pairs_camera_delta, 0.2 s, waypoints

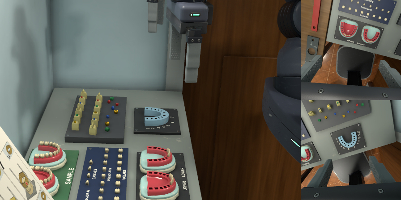R 14 -188 1222, -3 91 40, 22 -39 90, 70. L 59 -66 921, -4 91 40, -19 -40 90, 110. Base. Camera 580, 4 -92 -40

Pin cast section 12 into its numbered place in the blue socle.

R: position x=-41 y=+39 z=-8 rotation rx=-0.4 ry=+13.6 rz=+6.4 grip=-40 | L: position x=+0 y=+1 z=-3 rotation rx=-0.1 ry=+0.0 rz=+0.0 | base forward=+0 left=+0 turn_left=+0.0
